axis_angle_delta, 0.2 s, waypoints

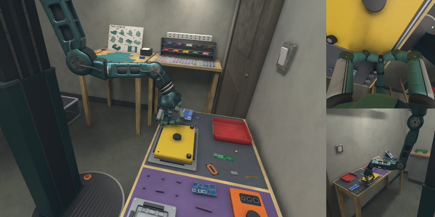R 472 108 871, 0 -1 -100, -100 3 0, 13, tips 0 -15 136, 14 8 137, -13 7 138. Base. Camera 585 -542 1305, -18 86 -48, 97 24 6

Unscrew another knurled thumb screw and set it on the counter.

position: 0.0 0.0 -0.1; rotation: 0.01 0.00 -1.00 41.0; gripper: 2.5; thumb: 0.0 -0.7 0.0; index: 0.4 0.2 0.0; middle: -0.7 0.4 -0.1
base: 0.0 0.0 0.0
